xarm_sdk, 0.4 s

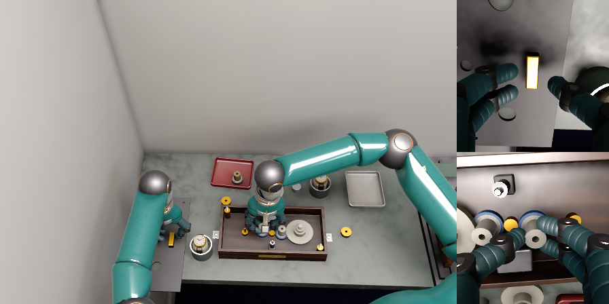R 491 84 857, 2 4 -100, 49 87 5, 9, tips 0 -14 145, 12 11 146, -12 13 146. L 590 311 848, 0 -1 -100, -50 -87 0, 27, tips 0 23 145, 12 -22 146, -12 -22 147. Base. Camera -27 391 1963, 56 -24 -79, -45 -89 -4
right.set_servo_cartesian([491.1, 84.3, 856.7, 177.2, 0.0, 150.9])
right.set_gripper_position(63)
right.move_thumb(0.0, -14.2, 145.0)
right.move_index(11.5, 11.5, 146.3)
right.move_middle(-11.5, 13.1, 146.4)
left.set_servo_cartesian([589.7, 311.0, 848.3, 179.8, -0.2, -29.8])
left.set_gripper_position(184)
left.move_thumb(0.0, 22.8, 145.4)
left.move_index(11.5, -21.7, 146.5)
left.move_middle(-11.5, -21.6, 146.8)
base.move(0.0, 0.0, 0.0)

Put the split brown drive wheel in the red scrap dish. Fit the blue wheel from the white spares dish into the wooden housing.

right.set_servo_cartesian([491.1, 84.2, 843.5, 177.2, 0.0, 150.9])
right.set_gripper_position(0)
right.move_thumb(0.0, -4.7, 140.7)
right.move_index(11.5, 5.4, 144.2)
right.move_middle(-11.5, 3.4, 142.6)
left.set_servo_cartesian([589.7, 311.0, 848.1, 179.7, -0.2, -29.8])
left.set_gripper_position(188)
left.move_thumb(0.0, 22.8, 145.5)
left.move_index(11.5, -21.8, 146.4)
left.move_middle(-11.5, -21.5, 146.8)
base.move(0.0, 0.1, 0.0)
